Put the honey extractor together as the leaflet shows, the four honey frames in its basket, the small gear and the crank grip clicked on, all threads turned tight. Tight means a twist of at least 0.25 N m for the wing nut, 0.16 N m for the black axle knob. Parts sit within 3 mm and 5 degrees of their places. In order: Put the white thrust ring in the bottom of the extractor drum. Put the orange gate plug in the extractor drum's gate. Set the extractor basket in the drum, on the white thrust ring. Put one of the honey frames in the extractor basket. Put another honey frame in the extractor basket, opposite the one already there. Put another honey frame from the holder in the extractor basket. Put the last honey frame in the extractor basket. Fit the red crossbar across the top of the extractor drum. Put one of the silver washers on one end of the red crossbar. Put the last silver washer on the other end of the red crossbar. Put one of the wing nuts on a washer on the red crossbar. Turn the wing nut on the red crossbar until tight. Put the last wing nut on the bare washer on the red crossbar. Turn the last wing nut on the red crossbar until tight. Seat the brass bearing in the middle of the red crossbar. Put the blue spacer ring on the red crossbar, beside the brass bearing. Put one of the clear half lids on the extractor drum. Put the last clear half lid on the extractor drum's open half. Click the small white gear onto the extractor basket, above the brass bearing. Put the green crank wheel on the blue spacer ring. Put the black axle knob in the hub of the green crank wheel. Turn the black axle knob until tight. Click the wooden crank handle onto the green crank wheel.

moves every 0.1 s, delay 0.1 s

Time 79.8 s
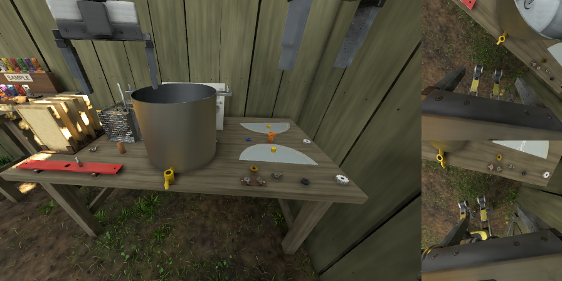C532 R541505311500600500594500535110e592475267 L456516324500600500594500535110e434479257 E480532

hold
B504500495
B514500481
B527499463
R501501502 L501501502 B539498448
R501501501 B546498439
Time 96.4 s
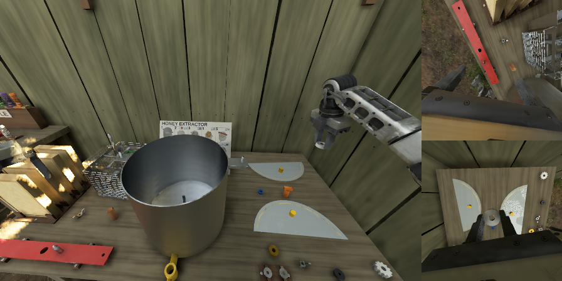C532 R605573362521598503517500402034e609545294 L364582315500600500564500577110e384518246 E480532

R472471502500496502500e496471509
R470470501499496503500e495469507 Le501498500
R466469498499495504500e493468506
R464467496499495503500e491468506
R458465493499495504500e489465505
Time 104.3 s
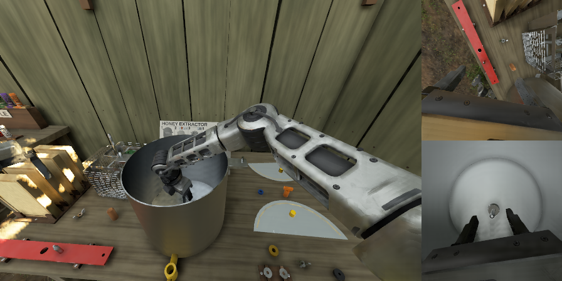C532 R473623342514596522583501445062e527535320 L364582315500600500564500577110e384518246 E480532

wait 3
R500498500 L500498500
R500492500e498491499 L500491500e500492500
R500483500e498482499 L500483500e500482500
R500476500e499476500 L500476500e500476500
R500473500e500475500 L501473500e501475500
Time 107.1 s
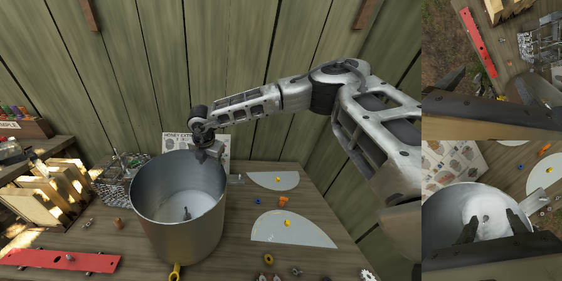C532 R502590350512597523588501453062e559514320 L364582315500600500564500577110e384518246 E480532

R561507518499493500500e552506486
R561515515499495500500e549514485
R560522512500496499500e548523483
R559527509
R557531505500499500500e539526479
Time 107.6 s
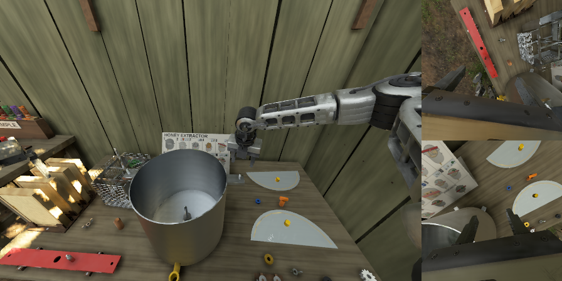C532 R535596358510597524593500463062e587519312 L364581315500600500564500577110e384518246 E480532

R556532503500499500500e537525476
R556534502500498500500
R554535503500498500500e526519477
R554536502500497499500e522518479
R553537502501496499500 L500500500
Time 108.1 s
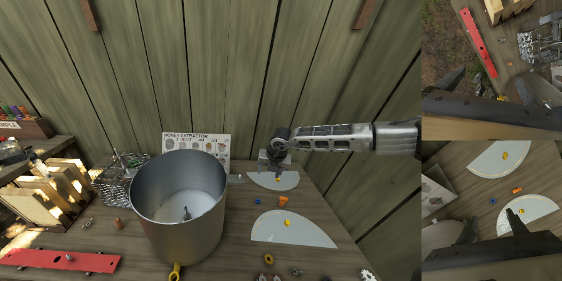C532 R565615360509597524594500466062e605531300 L364582315500600500564500577110e384518246 E480532

R551540502500496500500
R547543502500497500500
R540547502500497500500
R531549501501497500500
R518541501
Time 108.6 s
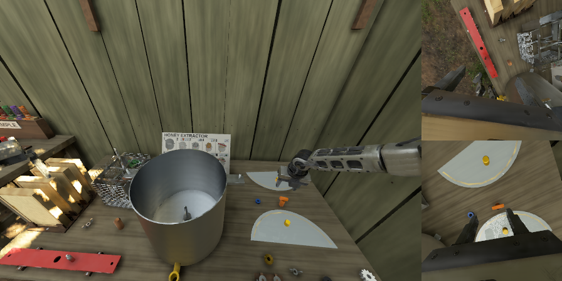C532 R590638361507597525596500472062e609539296 L365582315500600500564500577110e384518246 E480532

R507529500500499500500
R500514500
R500505500
hold
hold
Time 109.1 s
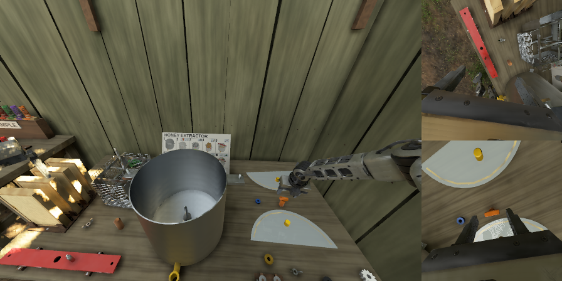C532 R593649361507597525596500474062e605544299 L365582315500600500564500577110e384518246 E480532

R499505500500499500500
R499511500500498500500
R499515499
R499516499
R500515500
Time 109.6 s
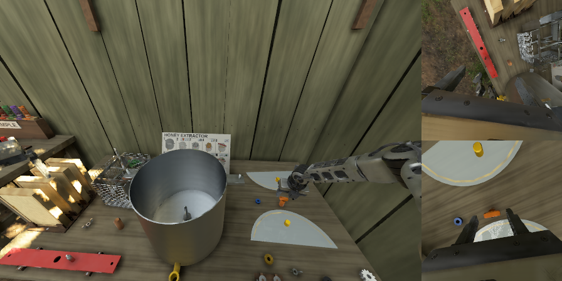C532 R593654361506597525597500475062e604546301 L365582315500600500564500577110e384518246 E480532

R500513500
R500507500
hold
hold
R500500500500499500460
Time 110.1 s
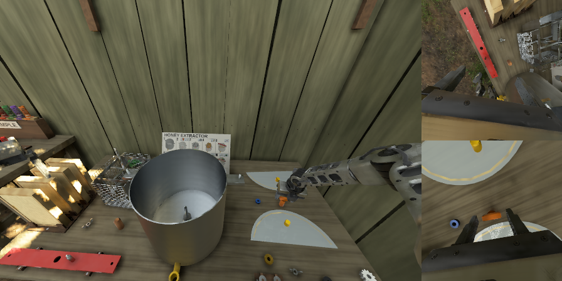C532 R593658361506597525597500475062e601549303 L365582315500600500564500577110e384518246 E480532

R500500500500500500460
R500500500500500500460
R500500499500500500490
R500500500500500500490
R500500500500500500490
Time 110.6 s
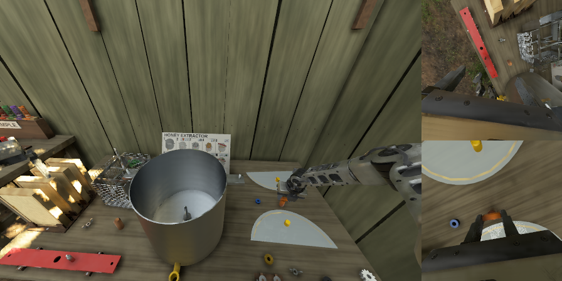C532 R593658361506597525597500476039e601549302 L365582315500600500564500577110e384518246 E480532

R500500500
hold
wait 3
R500491500
R499482499
R492477495e515489487
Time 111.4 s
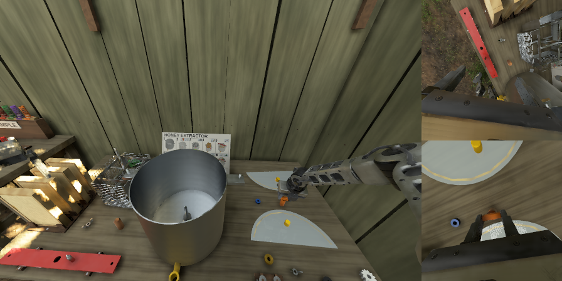C532 R593656361506597525597500476039e602549302 L365582315500600500564500577110e384518246 E480532

R482478488
R468480478500499499500
R457483470
R452487465500499500500
R451489463
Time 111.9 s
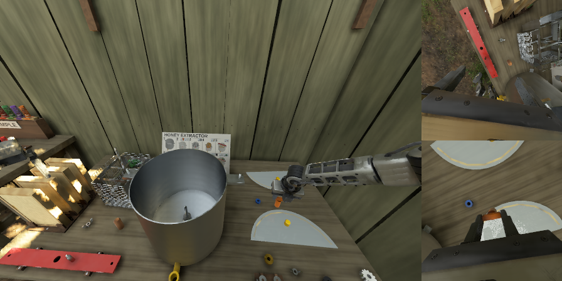C532 R578645350507596525597499477039e608543296 L365581315500600500564500577110e384518246 E480532

R451491461
R452493459499499501500
R453495457
R454495456498500501500e483508516
R455496455498500500500e478510520
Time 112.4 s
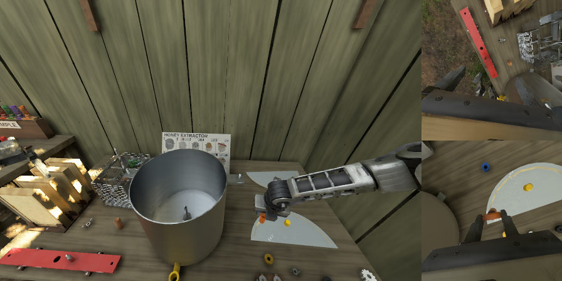C532 R552640328506597525598500478039e606545298 L365581315500600500564500577110e384518246 E480532

R456497455498499500500e472514522
R455498455498499501500
R455498456497500501500
R453497458498499501500
R452498459498498500500
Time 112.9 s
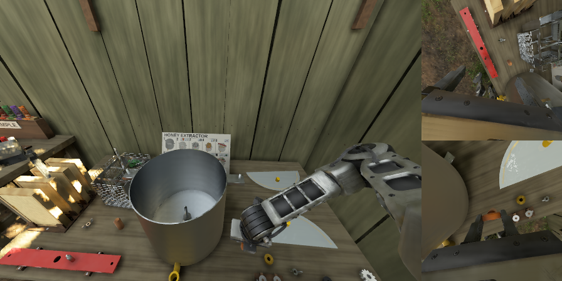C532 R528639304505598521598500479039e591554309 L365582315500600500564500577110e384518246 E480532

R449497463e437522518
R446497468499498500500e432518513
R443496476500496500500
R440495482501495500500
R438495490502495501500
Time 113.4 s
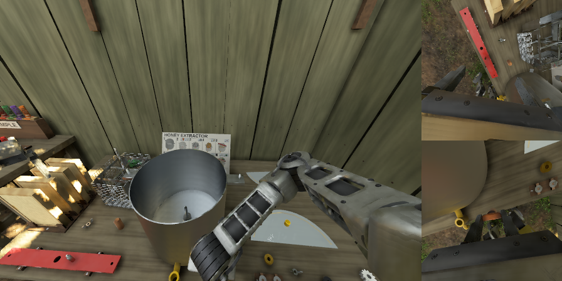C532 R499637287504598521599499484039e557565317 L365582315500600500564500577110e384518246 E480532

R438495497502494501500
R445497503503494500500
R455501506503495500500
R472507505
R487510503
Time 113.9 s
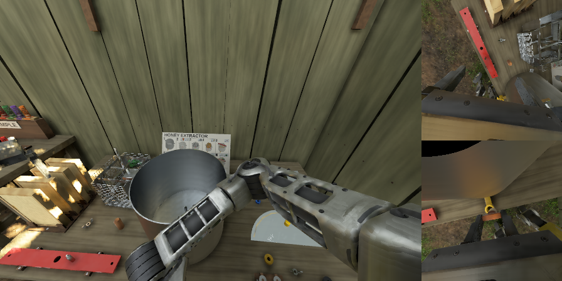C532 R471636287502597526600499493039e529567312 L365582315500600500564500577110e384518246 E480532

R497508501500499501500
hold
hold
R500500500
R500501500
R500508499
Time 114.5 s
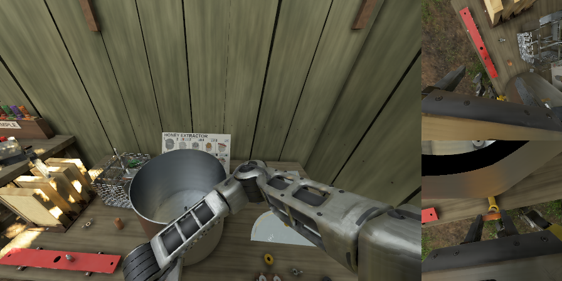C532 R469639288501597526600500494039e527568311 L365582315500600500564500577110e384518246 E480532

R501515499
R501516499
R501514500
R500513500
R500511500
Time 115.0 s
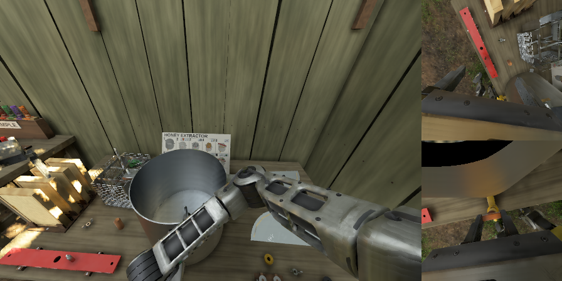C532 R469646287501597526600500494039e527571309 L365582315500600500564500577110e384518246 E480532

R500506500
R500503500
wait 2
R500505500
R500509500
R500513500
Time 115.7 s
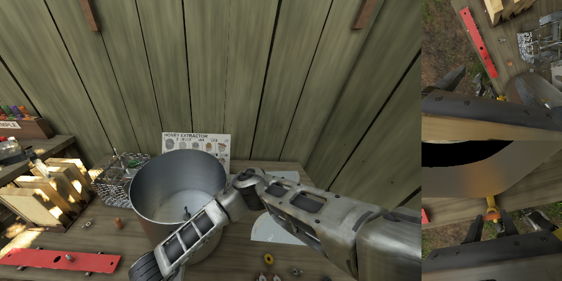C532 R469648287501597526600500494039e527572309 L365582315500600500564500577110e384518246 E480532

R501514500499500500500
R501516500
R501517500
R501517500
R501516500
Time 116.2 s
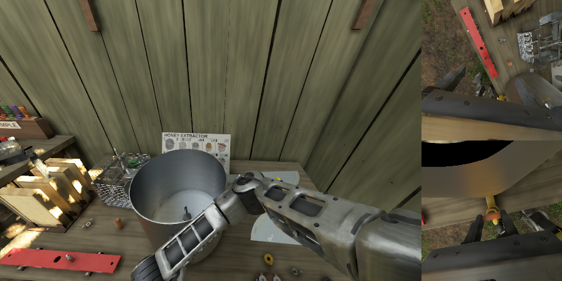C532 R469653288501597526600500494039e526574307 L364582315500600500564500577110e384518246 E480532

R501515500
R501514500
hold
hold
hold
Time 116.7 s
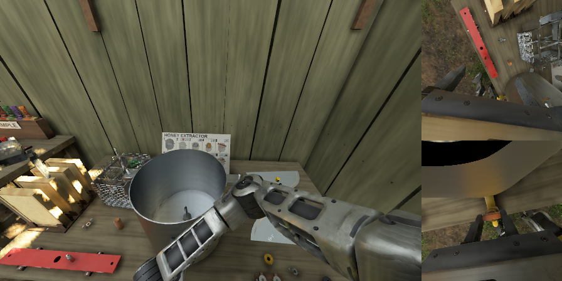C532 R469657288501597526600500494039e526576306 L364581315500600500564500577110e384518246 E480532

R501505500499500500523
R501501500
R500500500
R500496500 L500499500500499500500
R500492500 L500500500501494501500
R500485500 L500502500501488502500
